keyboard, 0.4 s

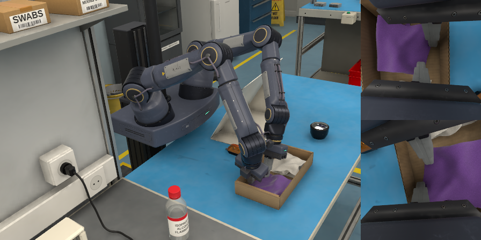R 187 860 1116, 5 92 39, 69 25 -68, 0. L 249 858 1147, -21 94 -27, -72 4 69, 0. Base. Camera 880, -4 47 88, 100 8 0

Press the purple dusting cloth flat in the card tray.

R> f1 s1 L> d3 r1 w4
